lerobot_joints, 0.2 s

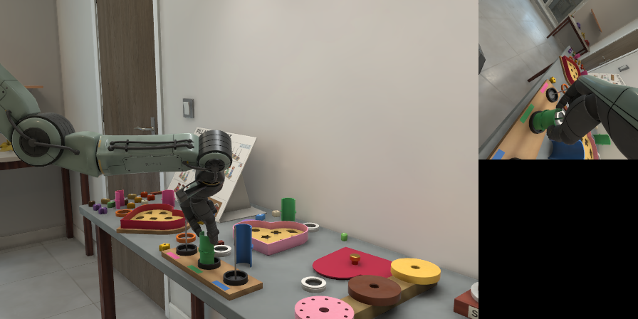R joints 70 35 56 40 -99 -127, 403 -498 896, 25 -17 -95, 57 82 0, 25, tips 19 25 149, 20 85 151, 8 53 80, -13 50 71. Torso joints 745. Base. Camera -550 -895 1262, 94 30 -17, 31 -95 -1
{"j1.pos": 69.8, "j2.pos": 35.2, "j3.pos": 56.2, "j4.pos": 40.2, "j5.pos": -99.4, "j6.pos": -126.8, "grip.pos": 22, "thumb_x.pos": 19.2, "thumb_y.pos": 24.9, "thumb_z.pos": 149.0, "index_x.pos": 19.7, "index_y.pos": 85.1, "index_z.pos": 150.6, "middle_x.pos": 8.5, "middle_y.pos": 52.8, "middle_z.pos": 79.7, "ring_x.pos": -13.4, "ring_y.pos": 49.7, "ring_z.pos": 71.3, "t1.pos": 744.8, "forward.pos": 0.0, "left.pos": 0.0, "turn_left.pos": 0.0}

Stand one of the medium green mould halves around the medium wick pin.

{"j1.pos": 69.7, "j2.pos": 35.2, "j3.pos": 56.2, "j4.pos": 40.2, "j5.pos": -99.3, "j6.pos": -126.8, "grip.pos": 22, "thumb_x.pos": 19.2, "thumb_y.pos": 24.0, "thumb_z.pos": 149.0, "index_x.pos": 19.7, "index_y.pos": 86.0, "index_z.pos": 150.6, "middle_x.pos": 8.5, "middle_y.pos": 52.8, "middle_z.pos": 79.6, "ring_x.pos": -13.3, "ring_y.pos": 49.7, "ring_z.pos": 71.3, "t1.pos": 744.8, "forward.pos": 0.1, "left.pos": 0.0, "turn_left.pos": 0.0}
